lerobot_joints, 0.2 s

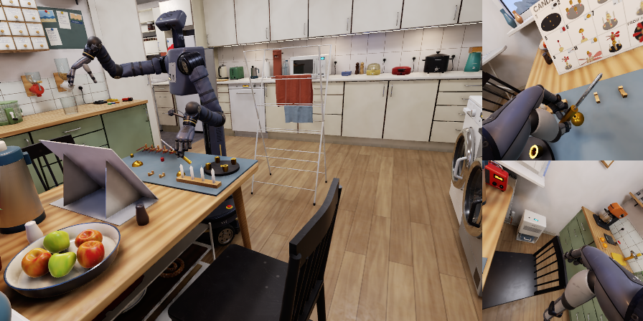R joints 85 19 -57 90 49 -103 55, 608 -59 1187, 0 0 -100, 100 0 0, 96, tips 15 -12 123, 21 106 124, 4 106 125, -13 107 122, -28 104 102. L joints -15 13 51 117 24 -77 11, 322 548 854, 12 -11 -99, -68 -74 0, 9, tips 15 -34 124, 25 -58 126, 5 -57 125, -10 -43 56, -22 -41 51. Torso joints 740. Base. Camera 719 1753 1270, -48 -80 -35, -84 53 -7
{"right_j1.pos": 84.9, "right_j2.pos": 18.5, "right_j3.pos": -56.9, "right_j4.pos": 90.2, "right_j5.pos": 49.4, "right_j6.pos": -103.3, "right_j7.pos": 54.8, "right_grip.pos": 100, "right_thumb_x.pos": 14.9, "right_thumb_y.pos": -12.1, "right_thumb_z.pos": 123.1, "right_index_x.pos": 21.1, "right_index_y.pos": 105.6, "right_index_z.pos": 124.2, "right_middle_x.pos": 4.0, "right_middle_y.pos": 106.3, "right_middle_z.pos": 125.3, "right_ring_x.pos": -12.5, "right_ring_y.pos": 106.7, "right_ring_z.pos": 121.6, "right_little_x.pos": -28.2, "right_little_y.pos": 104.4, "right_little_z.pos": 102.2, "left_j1.pos": -15.0, "left_j2.pos": 12.7, "left_j3.pos": 50.8, "left_j4.pos": 116.9, "left_j5.pos": 24.2, "left_j6.pos": -77.3, "left_j7.pos": 11.3, "left_grip.pos": 9, "left_thumb_x.pos": 14.7, "left_thumb_y.pos": -33.9, "left_thumb_z.pos": 124.1, "left_index_x.pos": 25.3, "left_index_y.pos": -57.5, "left_index_z.pos": 125.7, "left_middle_x.pos": 5.4, "left_middle_y.pos": -57.4, "left_middle_z.pos": 124.6, "left_ring_x.pos": -10.2, "left_ring_y.pos": -42.8, "left_ring_z.pos": 55.8, "left_little_x.pos": -21.8, "left_little_y.pos": -40.9, "left_little_z.pos": 51.1, "t1.pos": 739.7, "forward.pos": 0.0, "left.pos": 0.0, "turn_left.pos": 0.0}

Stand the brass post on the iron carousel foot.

{"right_j1.pos": 84.8, "right_j2.pos": 18.6, "right_j3.pos": -56.9, "right_j4.pos": 90.2, "right_j5.pos": 49.3, "right_j6.pos": -103.2, "right_j7.pos": 54.8, "right_grip.pos": 100, "right_thumb_x.pos": 14.9, "right_thumb_y.pos": -12.0, "right_thumb_z.pos": 123.1, "right_index_x.pos": 21.1, "right_index_y.pos": 105.6, "right_index_z.pos": 124.3, "right_middle_x.pos": 3.9, "right_middle_y.pos": 106.3, "right_middle_z.pos": 125.3, "right_ring_x.pos": -12.6, "right_ring_y.pos": 106.7, "right_ring_z.pos": 121.6, "right_little_x.pos": -28.2, "right_little_y.pos": 104.3, "right_little_z.pos": 102.2, "left_j1.pos": -18.7, "left_j2.pos": 10.1, "left_j3.pos": 64.1, "left_j4.pos": 114.8, "left_j5.pos": 41.3, "left_j6.pos": -74.7, "left_j7.pos": 9.7, "left_grip.pos": 0, "left_thumb_x.pos": 18.4, "left_thumb_y.pos": -60.0, "left_thumb_z.pos": 113.1, "left_index_x.pos": 20.4, "left_index_y.pos": -42.3, "left_index_z.pos": 119.6, "left_middle_x.pos": 5.1, "left_middle_y.pos": -46.4, "left_middle_z.pos": 119.2, "left_ring_x.pos": -10.6, "left_ring_y.pos": -43.3, "left_ring_z.pos": 55.6, "left_little_x.pos": -21.4, "left_little_y.pos": -41.0, "left_little_z.pos": 50.9, "t1.pos": 739.8, "forward.pos": 0.0, "left.pos": 0.0, "turn_left.pos": 0.0}
